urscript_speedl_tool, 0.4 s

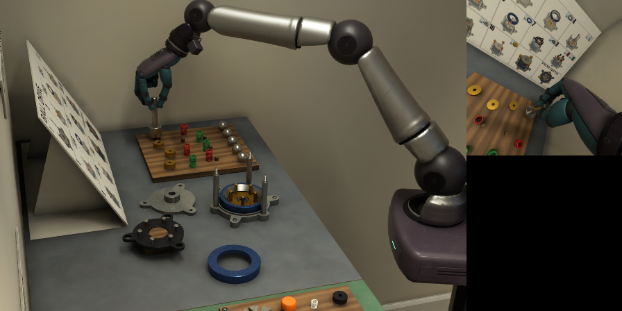R -170 749 1630, 0 100 0, -98 0 -20, 6, tips 15 35 124, 24 54 126, 7 56 126, -10 40 62, -21 39 56. Base. Camera 844, 1 48 88, 100 -3 0

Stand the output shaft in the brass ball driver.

speedl(in_tool([0.042, -0.019, -0.085, 0.04, 0.02, 0.10]), a=5)
rq_move(255)
set_thumb([0.000, 0.000, 0.000])
set_index([0.000, 0.000, 0.000])
set_middle([0.000, 0.000, 0.000])
set_ring([0.000, 0.002, -0.010])
set_little([-0.002, 0.003, -0.006])
set_base([0.000, 0.000, 0.000])
